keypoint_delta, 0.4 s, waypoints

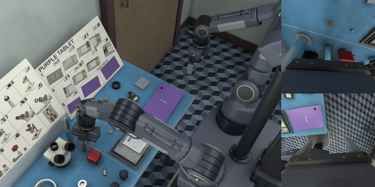R 270 1149 1026, 0 100 0, 55 0 84, 110. L -217 1338 694, -12 94 -32, 94 0 -35, 16. Base. Camera 2161, 1 80 60, 100 -2 0

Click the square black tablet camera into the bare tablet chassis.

R500500500 L499508498 B500500500
